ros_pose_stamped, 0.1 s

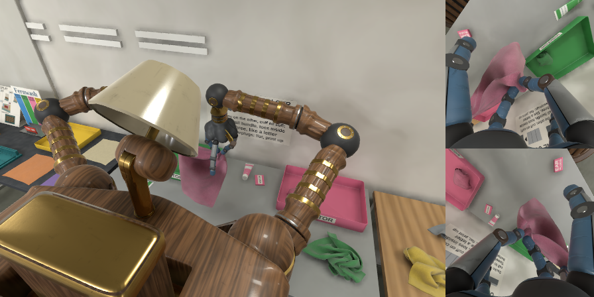R 570 27 1247, 19 1 -98, 0 100 1, 2, tips 0 0 176, 115 0 177, -1 22 176, -115 0 177. L 573 237 1241, 19 0 -98, -9 100 -1, 6, tips 0 11 178, 115 0 177, 0 -14 179, -128 0 172. Base. Camera -244 -282 1908, 75 29 -60, 35 -94 -1
right_pose: {position: {x: 0.5699, y: 0.0270, z: 1.2469}, orientation: {x: 0.002, y: 0.996, z: 0.003, w: 0.094}}
right_gripper: {position: 0.0021}
right_thumb: {thumb_x: 0.0000, thumb_y: 0.0001, thumb_z: 0.1759}
right_index: {index_x: 0.1153, index_y: -0.0001, index_z: 0.1769}
right_middle: {middle_x: -0.0008, middle_y: 0.0218, middle_z: 0.1759}
right_ring: {ring_x: -0.1150, ring_y: 0.0002, ring_z: 0.1767}
left_pose: {position: {x: 0.5730, y: 0.2367, z: 1.2407}, orientation: {x: -0.047, y: 0.994, z: -0.003, w: 0.095}}
left_gripper: {position: 0.0059}
left_thumb: {thumb_x: 0.0000, thumb_y: 0.0113, thumb_z: 0.1777}
left_index: {index_x: 0.1148, index_y: -0.0003, index_z: 0.1773}
left_middle: {middle_x: -0.0001, middle_y: -0.0142, middle_z: 0.1787}
left_ring: {ring_x: -0.1280, ring_y: 0.0001, ring_z: 0.1717}
base: {forward: 0.0000, left: 0.0000, turn_left: 0.000}

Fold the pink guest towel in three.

right_pose: {position: {x: 0.5822, y: 0.0049, z: 1.2475}, orientation: {x: 0.002, y: 0.995, z: 0.000, w: 0.097}}
right_gripper: {position: 0.0000}
right_thumb: {thumb_x: 0.0000, thumb_y: 0.0114, thumb_z: 0.1683}
right_index: {index_x: 0.1154, index_y: -0.0001, index_z: 0.1768}
right_middle: {middle_x: 0.0004, middle_y: 0.0056, middle_z: 0.1668}
right_ring: {ring_x: -0.1151, ring_y: 0.0002, ring_z: 0.1767}
left_pose: {position: {x: 0.5872, y: 0.2145, z: 1.2393}, orientation: {x: -0.056, y: 0.994, z: -0.004, w: 0.098}}
left_gripper: {position: 0.0002}
left_thumb: {thumb_x: 0.0000, thumb_y: -0.0018, thumb_z: 0.1695}
left_index: {index_x: 0.1149, index_y: -0.0003, index_z: 0.1772}
left_middle: {middle_x: -0.0003, middle_y: 0.0085, middle_z: 0.1644}
left_ring: {ring_x: -0.1286, ring_y: 0.0001, ring_z: 0.1713}
base: {forward: 0.0000, left: -0.0002, turn_left: -0.001}
